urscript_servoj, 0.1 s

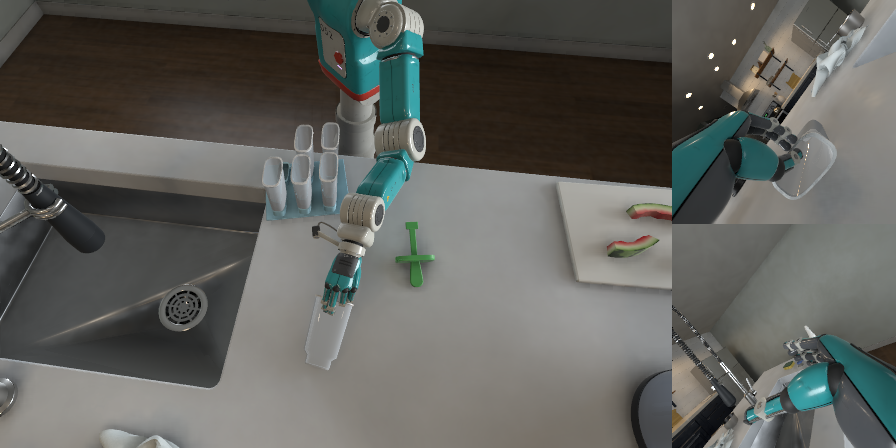R joints 147 10 -95 140 -133 116 29, 271 30 308, 79 60 12, 58 -80 14, 63, tips 10 -8 81, 14 69 82, 3 70 83, -8 70 80, -19 69 68. L joints 40 45 6 61 15 -36 17, 448 481 47, 47 33 -82, -67 -47 -58, 4, tips 11 -24 81, 15 -38 82, 4 -39 82, -6 -27 39, -14 -27 36. Torso joints 397. Camera 570 666 695, -30 -41 -86, -80 61 -1
servoj([2.5603, 0.1759, -1.6519, 2.4492, -2.3153, 2.0325, 0.5147]) # right
rq_move(0) # right
set_thumb([0.010, -0.008, 0.081]) # right
set_index([0.014, 0.069, 0.082]) # right
set_middle([0.003, 0.070, 0.083]) # right
set_ring([-0.008, 0.070, 0.080]) # right
set_little([-0.019, 0.069, 0.068]) # right
servoj([0.6902, 0.7821, 0.1023, 1.0685, 0.2601, -0.6223, 0.3008]) # left
rq_move(237) # left
set_thumb([0.011, -0.024, 0.081]) # left
set_index([0.015, -0.038, 0.082]) # left
set_middle([0.004, -0.039, 0.082]) # left
set_ring([-0.006, -0.027, 0.039]) # left
set_little([-0.014, -0.027, 0.036]) # left
set_torso([0.397])

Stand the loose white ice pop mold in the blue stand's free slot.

servoj([2.5780, 0.1890, -1.6337, 2.4338, -2.3026, 2.0163, 0.4893]) # right
servoj([0.7039, 0.7929, 0.0980, 1.0833, 0.2695, -0.6467, 0.2998]) # left
rq_move(254) # left
set_thumb([0.011, -0.029, 0.080]) # left
set_index([0.015, -0.037, 0.081]) # left
set_middle([0.004, -0.037, 0.081]) # left
set_torso([0.390])
